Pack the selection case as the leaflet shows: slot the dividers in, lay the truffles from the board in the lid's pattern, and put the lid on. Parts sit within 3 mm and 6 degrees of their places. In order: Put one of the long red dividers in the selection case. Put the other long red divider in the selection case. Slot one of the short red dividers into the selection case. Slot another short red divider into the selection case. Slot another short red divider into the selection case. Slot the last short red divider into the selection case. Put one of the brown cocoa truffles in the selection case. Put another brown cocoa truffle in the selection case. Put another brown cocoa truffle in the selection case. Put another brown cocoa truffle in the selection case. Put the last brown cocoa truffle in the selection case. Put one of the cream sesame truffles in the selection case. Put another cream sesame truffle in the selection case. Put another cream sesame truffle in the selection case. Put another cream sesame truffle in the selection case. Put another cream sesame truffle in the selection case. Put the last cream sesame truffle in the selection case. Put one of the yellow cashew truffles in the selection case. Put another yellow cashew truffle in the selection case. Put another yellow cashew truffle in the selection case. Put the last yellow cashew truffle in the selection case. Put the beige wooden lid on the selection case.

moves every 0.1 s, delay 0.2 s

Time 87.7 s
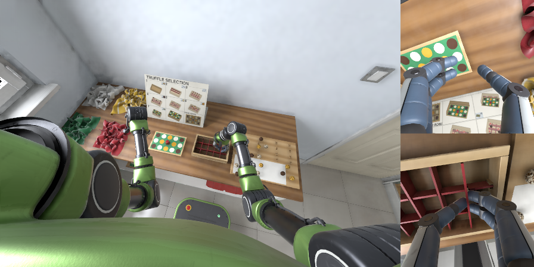C561 R535714342508599489596490474000t500493645i512508646m488508646e556649258 L418689359500600500420500560032t500525645i512476646m488476647e449653266

R501506499
R500507499
R500505499
R500503499
hold
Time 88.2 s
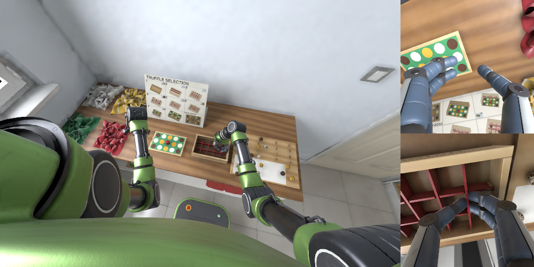C561 R535716342507599486596489474000t500493645i512508646m488508646e556648260 L418689359500600500420500560032t500525645i512476646m488476647e449653266

hold
Rt500506497i500493497m500493497
Rt500502499i500498499m500498499
Rt500499500i500501500m500501500
Rt500498500i500502500m500502500
Rt500497500i500503500m500503500
Rt500496500i500504500m500504500
Ri500504500m500503500
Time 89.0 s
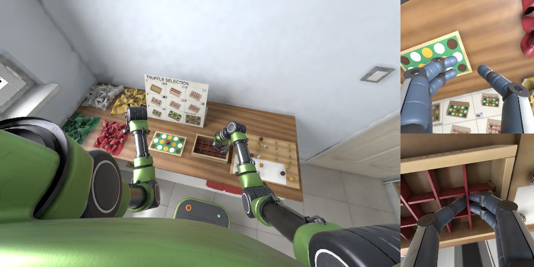C561 R535716342507599486596489474002t500491645i512510646m488510647e556648260 L418689359500600500420500560032t500525645i512476646m488476647e449653266

Ri500504500m500501500
R501498500
R501492500i500503500
R501483499t500495500i500506500m500504500
R503469495t500488500i500513500m500510500
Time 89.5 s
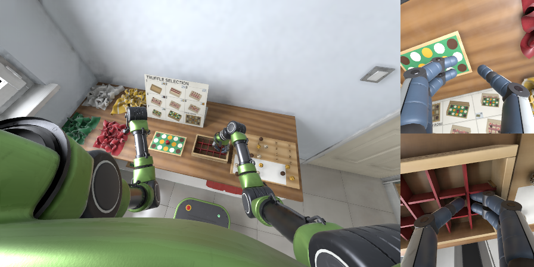C561 R535716342507599486596489474009t500487645i512514646m488513646e556648260 L418689359500600500420500560032t500525645i512476646m488476647e449653266

R506461489500500499500i500514500
R514466475501500498500i500507500
R522477460502499496500i500500501m500503500
R528489449503499495500i500497500
R530495444503499494500
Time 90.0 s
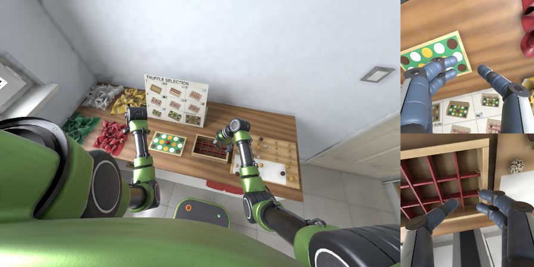C561 R538704337508599487596489474032t500476645i512527646m488522647e557649255 L418689359500600500420500560032t500525645i512476646m488476647e449653265

R531499443503499494500
R531500444503499494500i500499500
R529505447503499495500
R526509452503499495500
R519515466
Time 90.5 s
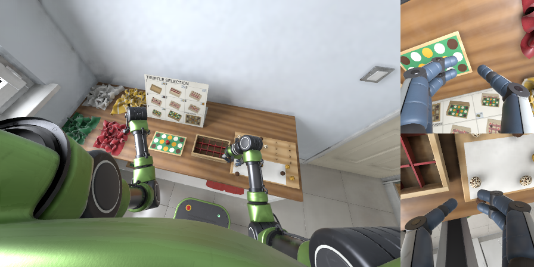C561 R550702315516598492595483475031t500476645i512524646m488523647e559653232 L418689359500600500420500560032t500525645i512476646m488476647e449653266

R511517479
R505513491
R502508496500500499500
hold
hold
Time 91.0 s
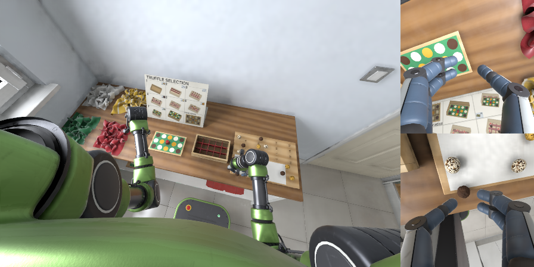C561 R557708304520598495595480475031t500476645i512524646m488523647e558652217 L418689359500600500420500560032t500525645i512476646m488476647e449653266

hold
R499507500
R499515501
R499521502
R499521501
R500515500
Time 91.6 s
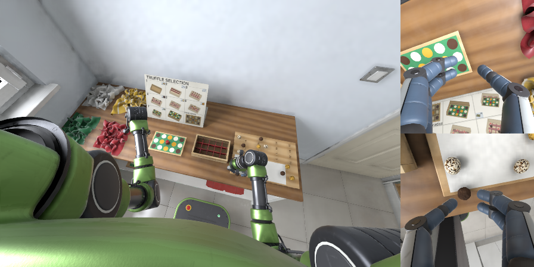C561 R556711304520598495595479475031t500476645i512523646m488523647e558652217 L418689359500600500420500560032t500525645i512476646m488476647e449653266

hold
R500502499
Rt500503500i500496500m500496500
Rt500504500i500495500m500495500
Rt500504500m500495500
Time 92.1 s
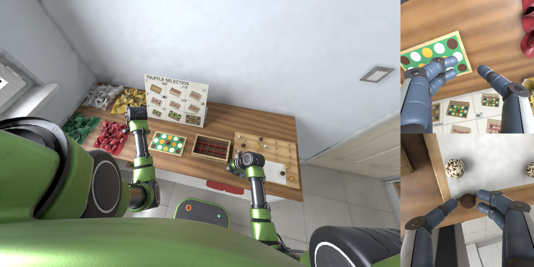C561 R556716305520598495595479475031t500476645i512523646m488523647e558652217 L418689359500600500420500560032t500525645i512476646m488476647e449653266

Rt500504500i500495500m500495500
Rt500504500i500495500m500495500
Rt500504500i500495500m500495500
Rt500504500i500495500m500498500
Rt500501500i500499500
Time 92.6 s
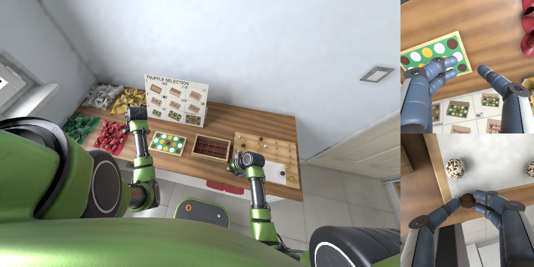C561 R556716305520598495595479475019t500481645i512517647m488517647e558652217 L418689359500600500420500560032t500525645i512476646m488476647e449653266

Rt500503499i500498499m500496499
Rt500506498i500495498m500494498
Rt500507497
Rt500508497i500494498m500493498
hold
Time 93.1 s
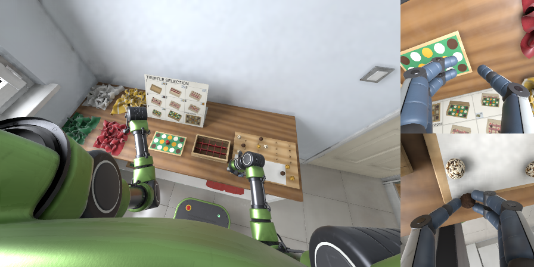C561 R556716305520598495595479475015t500483645i512514647m488515647e558652217 L418689359500600500420500560032t500525645i512476646m488476647e449653266

hold
R500493499i500494498
R500484500
R499471501m500493497
R495462505
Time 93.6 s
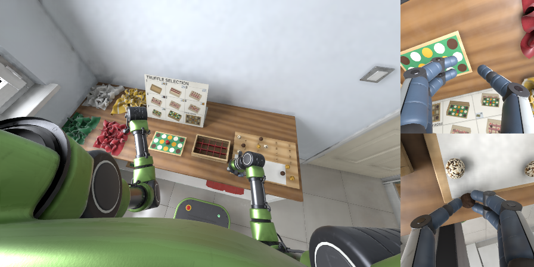C561 R556715305520598495595479475013t500484645i512514646m488514647e558652217 L418689359500600500420500560032t500525645i512476646m488476647e449653266

R486465518
R475475531500499500500t500507498i500494498
R467486541
R464494545
R464498545500499500500
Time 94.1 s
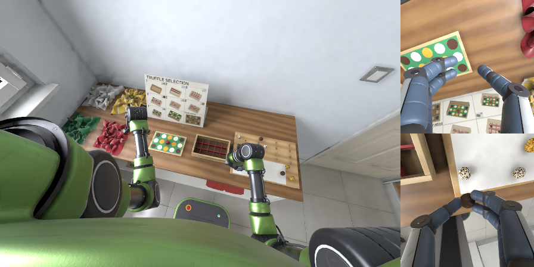C561 R551703312520598495595479476013t500483645i512514646m488514646e559653223 L418689359500600500420500560032t500525645i512476646m488476647e449653266

R467500541
R474504531501499501500
R483508520501499501500 L500499498
R491507510
hold
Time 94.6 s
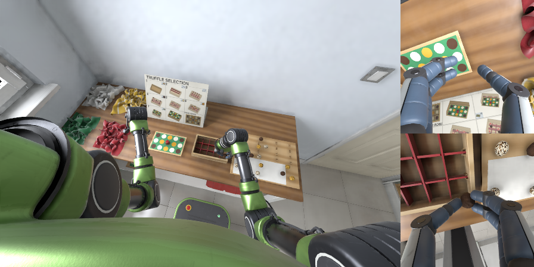C561 R538703329521598495595479477013t500483645i512514646m488514646e557652241 L418689359500600500420500560032t500525645i512476646m488476647e449653266

hold
hold
hold
R502507499
R502514499
R502518499
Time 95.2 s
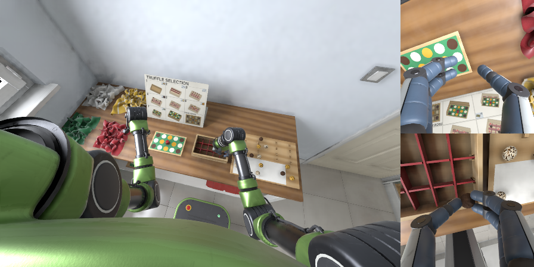C561 R536705331520598496595479477013t500483645i512514646m488514646e556652244 L418689359500600500420500560032t500525645i512476646m488476647e449653266

R501516499t500506498i500496498m500495498
R501511499t500502499i500499499m500498499
Rt500499500i500501500m500501500
Rt500498500i500502500m500502500
Rt500497500i500503500m500503500
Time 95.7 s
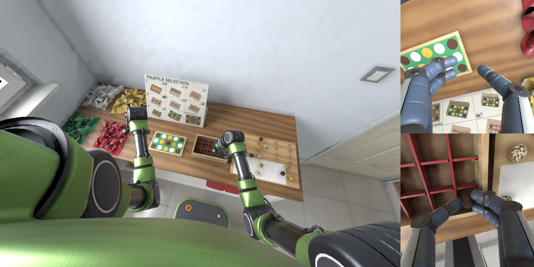C561 R536711331520598495595479477015t500483645i512514646m488514646e556652244 L418689359500600500420500560032t500525645i512476646m488476647e449653266

hold
hold
Rt500498500
Rt500498500
Rt500498500
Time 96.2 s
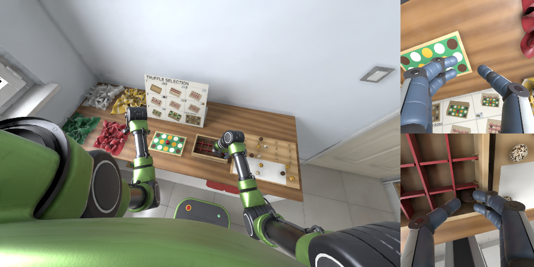C561 R536711331520598496595479477020t500481645i512517646m488518646e556652244 L418689359500600500420500560032t500525645i512476646m488476647e449653266

Rt500499501i500502500m500501500
Rt500501500
hold
Rt500501500m500501500
hold
R501495499
R502486498
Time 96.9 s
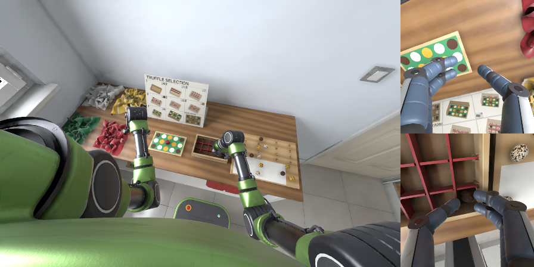C561 R536711331520598496595479477021t500480645i512518646m488518646e556652244 L418689359500600500420500560032t500525645i512476646m488476647e449653266

R511479496500501500500t500496500i500505500m500505500
R526475492500504500500
R542479487500506500500
R556487483500509500500t500498500
R563494480499510500500
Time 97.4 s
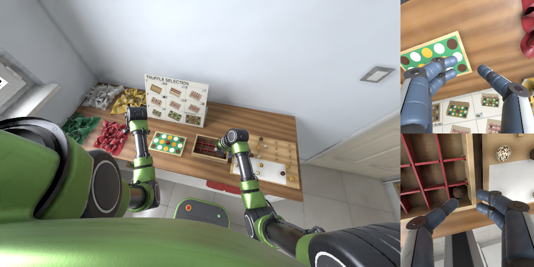C561 R541705329520598495595480475029t500477645i512523646m488522646e557652242 L418689359500600500420500560032t500525645i512476646m488476647e449653266

R566498480499510500500
R567499480500510499500
R567500480500510499500
R567500480500510499500
R567500480500510499500
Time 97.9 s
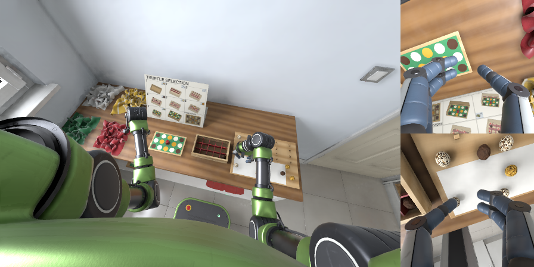C561 R567702322518598492590480462031t500475645i512524646m488523646e559653235 L418689359500600500420500560032t500525645i512476646m488476647e449653266

R567500480500510499500
R567500480499510499500
R567500480499510499500
R567499480499510499500
R566501481500510499500
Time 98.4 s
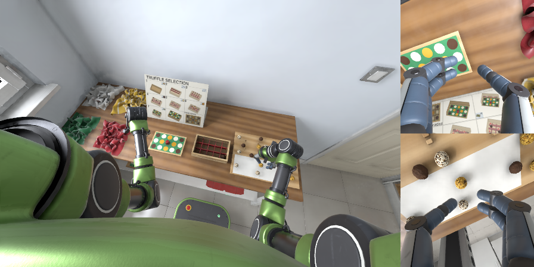C561 R595703314517598490584480449031t500475645i512524646m488523646e561653234 L418689359500600500420500560032t500525645i512476646m488476647e449653266

R563505481500510499500
R552511485500508499500
R535517489
R518517494
R507511497500501499500
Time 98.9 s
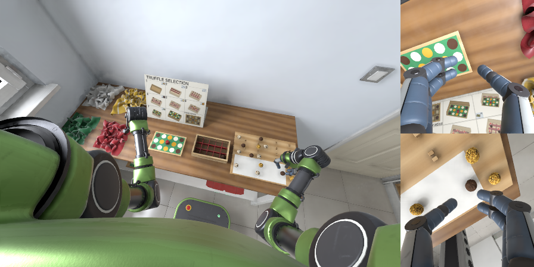C561 R620705306515598487576480438031t500475645i512524646m488523646e567652238 L418689359500600500420500560032t500525645i512476646m488476647e449653266

hold
hold
hold
R500507499
R501515500
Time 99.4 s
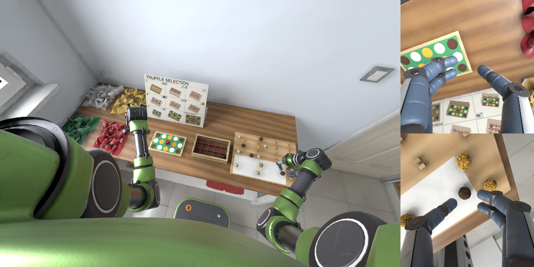C561 R624709305516598487575479437031t500475645i512524646m488523646e568652239 L418689359500600500420500560032t500525645i512476646m488476647e449653266

R501521500
R501521500
R500515499
hold
hold
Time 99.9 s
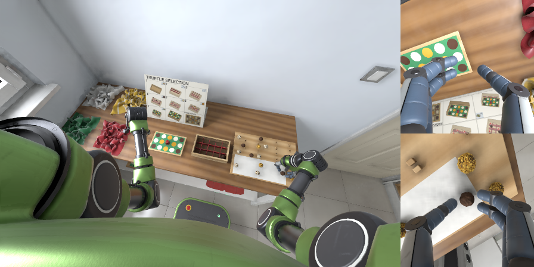C561 R624715306516598487575479437031t500475645i512524646m488523646e569652239 L418689359500600500420500560032t500525645i512476646m488476647e449653266

Rt500504500i500497500m500496500
Ri500496500m500495500
Rt500504500
Rt500504500i500496500m500495500
Rt500504500i500496500m500495500
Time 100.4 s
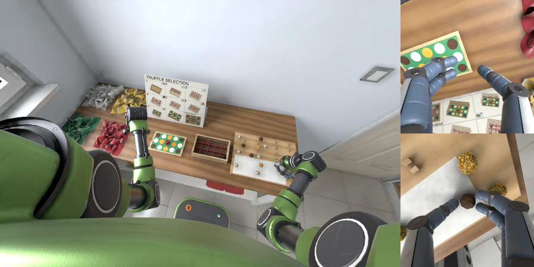C561 R624717305516598487575479437025t500479645i512521646m488520646e569652239 L418689359500600500420500560032t500525645i512476646m488476647e449653266

Rt500504500i500496500m500495500
Rt500499500i500496500m500501500
Ri500496501m500501500
Ri500496501
Rt500503499i500499499m500497499
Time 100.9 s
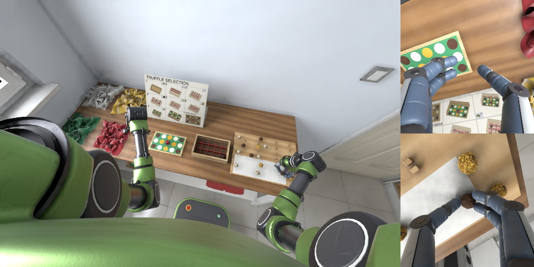C561 R624717305516598487575479437019t500481646i512516646m488517647e569652239 L418689359500600500420500560032t500525645i512476646m488476647e449653266

Rt500506498i500498498m500495498
Rt500505499i500499499m500496499
Rt500505499i500498499m500496499
Ri500497499m500495499
Rt500505499
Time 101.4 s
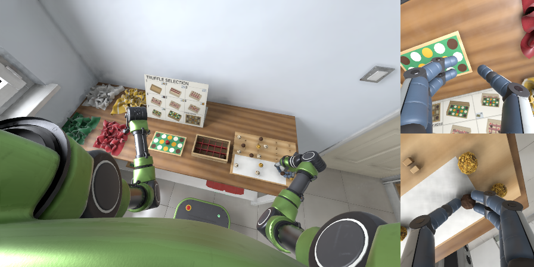C561 R624717305516598487575479437016t500482645i512515646m488516646e569652239 L418689359500600500420500560032t500525645i512476646m488476647e449653266

hold
Ri500497499m500494498
hold
hold
R500491499
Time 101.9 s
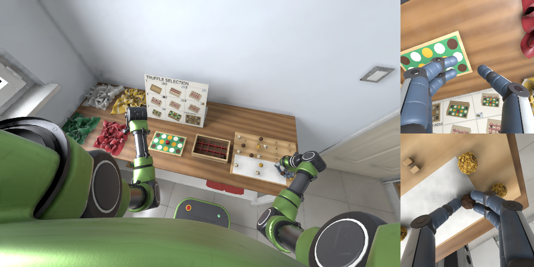C561 R624717305516598487575479437015t500483645i512514646m488516647e569652239 L418689359500600500420500560032t500525645i512476646m488476647e449653266

R499481500
R495467502500499500500
R488459505500498500500
R473465513500496500500
R457478522500493500500t500506498i500496499
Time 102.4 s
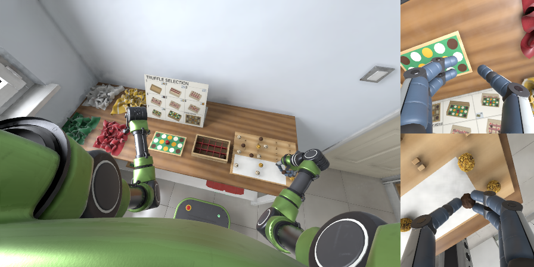C561 R623710306516598487575479438014t500483645i512514646m488515646e568652239 L418689359500600500420500560032t500525645i512476646m488476647e449653266

R446490528500492501500t500507497i500495498m500494498
R442496530500491501500
R441499530500491501500t500507497m500493498
R441499530500490500500
R441499530500491500500
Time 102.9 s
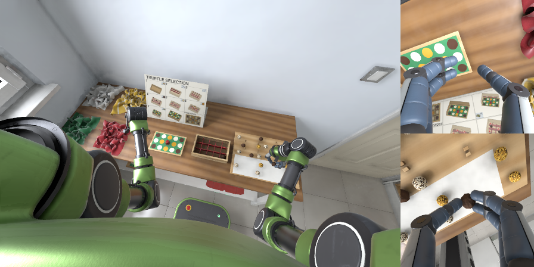C561 R604702316518598488581479446013t500484645i512514646m488515646e565652239 L418689359500600500420500560032t500525645i512476646m488476647e449653266

R441499530500491501500
R441500531501491501500
R441500531501490501500
R441499531501490501500
R441499530500491501500
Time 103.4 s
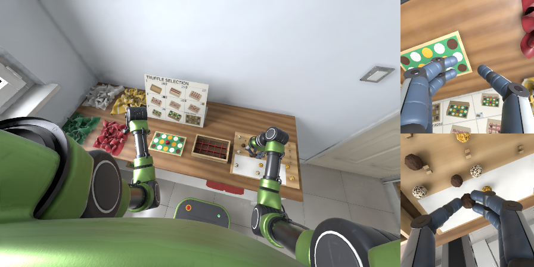C561 R580702330519598491588478457013t500484644i512514646m488515646e563652243 L418689359500600500420500560032t500525645i512476646m488476647e449653266

R441499531500491501500
R441499530501491501500
R443500529501491501500
R447501527501491501500
R459505521500493501500
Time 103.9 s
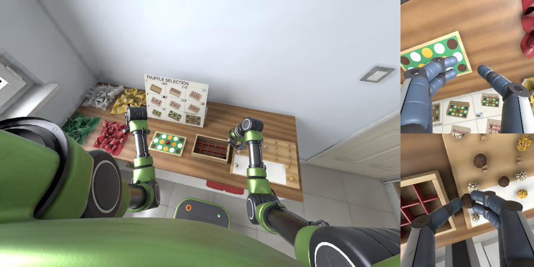C561 R555702343520598493593479470013t500484644i512514646m488515646e560650254 L418689359500600500420500560032t500525645i512476646m488476647e449653266

R472508514
R485507507501498500500
R494504502501499500500
hold
hold
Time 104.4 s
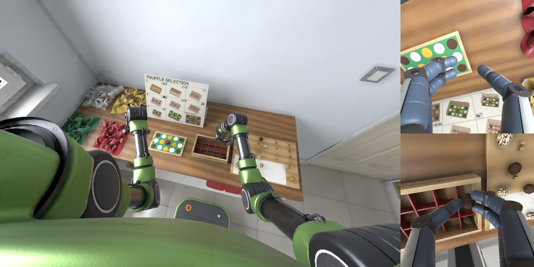C561 R541705350521598495595479477013t500484644i512514646m488515646e556647263 L418689359500600500420500560032t500525645i512476646m488476647e449653265

hold
R501507499
R501514499
R501517499
R500516499t500505498i500497499m500494498
R500511499t500502500i500499500m500498500
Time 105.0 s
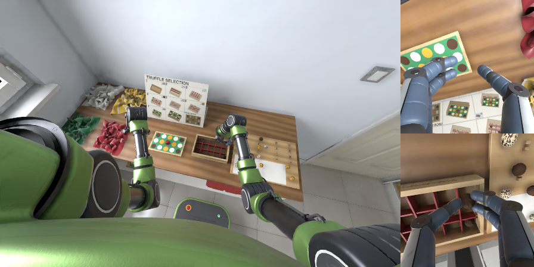C561 R541708350521598495595479477013t500484644i512514646m488515646e555647263 L418689359500600500420500560032t500525645i512476646m488476647e449653265

Rt500499500i500501500m500501500
Rt500498500i500502500m500502500
Rt500497500i500503500m500503500
hold
Rt500499500i500503500m500503500
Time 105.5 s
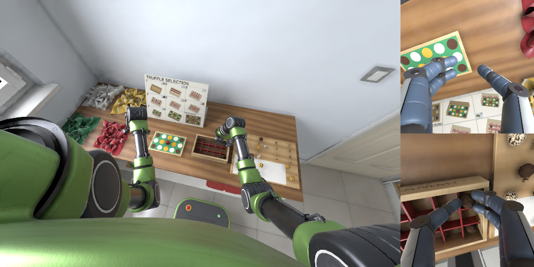C561 R541711350521598495595479477017t500482645i512515646m488517647e555647263 L418689359500600500420500560032t500525645i512476646m488476647e449653266

Rt500499500i500503500
hold
Rm500502500
hold
Rt500499500
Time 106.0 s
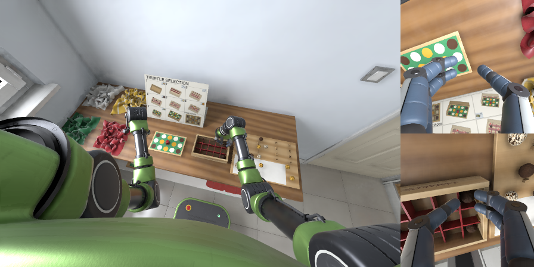C561 R541711350520598495595479477022t500480645i512519646m488519646e555647263 L418689359500600500420500560032t500525645i512476646m488476647e449653266

Rm500502500
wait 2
R501491499500500501500
R503483498500501501500t500497501i500504501m500506501
R511476495501506503500i500504500m500504500
R521475491502511505500t500497500i500503500m500502500
R530481487503515508500
R535490484503518509500t500499500
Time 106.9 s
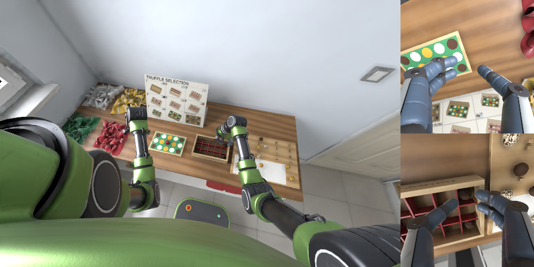C561 R542707350519598495595480475029t500477646i512522647m488524647e556647262 L418689359500600500420500560032t500525645i512476646m488476647e449653265

R537496484504519509500
R537499484504520509500
R537499484505520509500
R537500484506520509500
R537500484506520508500
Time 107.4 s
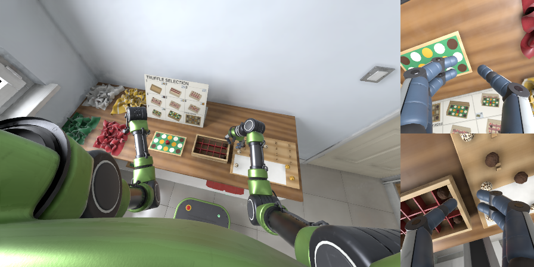C561 R555703345506600497587494452031t500475646i512523646m488524646e560650252 L418689359500600500420500560032t500525645i512476646m488476647e449653266

R537500483507520507500
R537499483507520507500
R537500483507520507500
R535503484507519506500
R532508485507518505500
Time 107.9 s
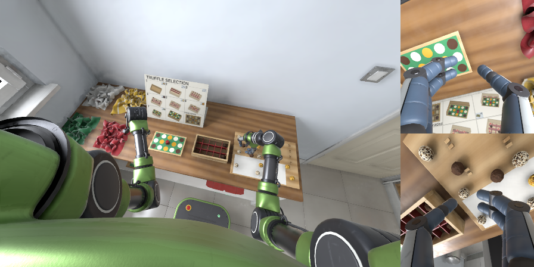C561 R570703338494600506570509429031t500475646i512523646m488524646e562653239 L418689359500600500420500560032t500525645i512476646m488476647e449653266

R524514489506514503500
R515517492504509502500
R507513496
R503507498
hold
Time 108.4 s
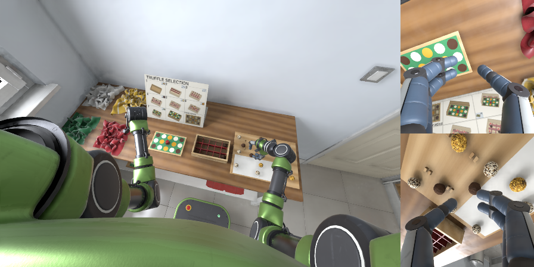C561 R582706334489598517550520416031t500475646i512523646m488524646e560653231 L418689359500600500420500560032t500525645i512476646m488476647e449653266

hold
hold
R501507499
R502516499
R502521499
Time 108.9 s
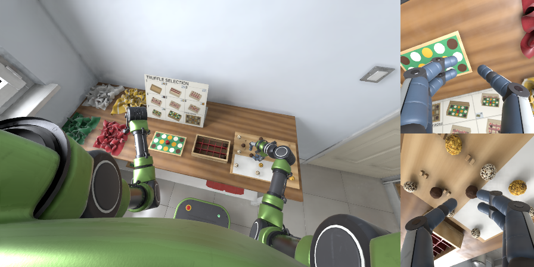C561 R583708333489598518549521415031t500475646i512523646m488524646e560653231 L418689359500600500420500560032t500525645i512476646m488476647e449653266

R501521498
R501515499
hold
hold
Rt500505500i500496500m500496500
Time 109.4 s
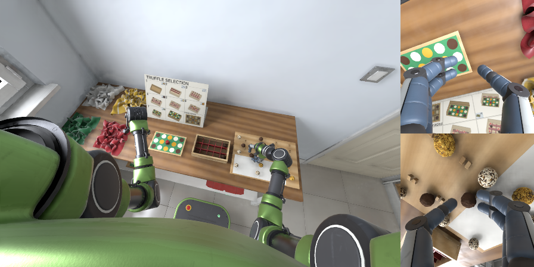C561 R583716333489598518549521415031t500475646i512523646m488524646e560653232 L418689359500600500420500560032t500525645i512476646m488476647e449653266

hold
Rt500505500i500496500m500495500
Rt500505500i500496500m500495500
Rt500505500i500496500m500495500
Rt500501500i500496500m500499500
